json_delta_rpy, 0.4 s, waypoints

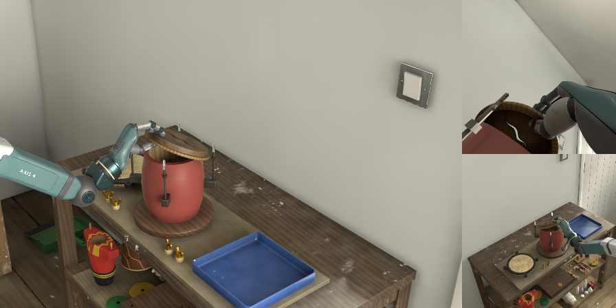R 685 -20 266, 99 -6 -15, 15 -1 99, 1, tips 15 37 123, 24 53 126, 7 54 125. Base. Camera -134 -1314 1029, 56 68 -47, 78 -62 2

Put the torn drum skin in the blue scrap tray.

{"arm": {"position": {"x": -16.9, "y": 0.1, "z": 19.2}, "rotation": {"roll": 0.0, "pitch": 0.4, "yaw": 0.0}, "grip": 0.00, "thumb": {"thumb_x": 1.1, "thumb_y": 8.5, "thumb_z": -2.0}, "index": {"index_x": -2.6, "index_y": -9.1, "index_z": -3.3}, "middle": {"middle_x": -0.4, "middle_y": -5.0, "middle_z": -2.0}}, "base": {"forward": -0.2, "left": 0.0, "turn_left": 0.0}}
